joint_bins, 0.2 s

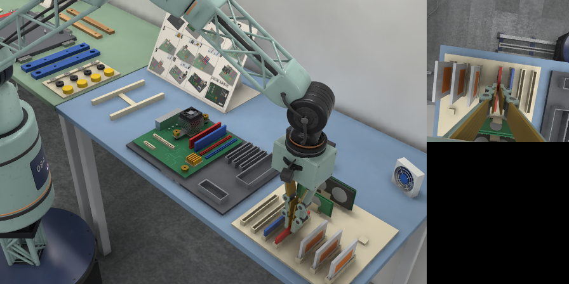R joints 23 51 75 0 53 -68, 897 -361 834, 0 0 -100, -71 70 0, 6. Torso joints 20. Base. Camera 700 -1223 1744, 0 79 -61, 100 1 1

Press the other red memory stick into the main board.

128 126 127 128 130 128 0 128 128 128 128
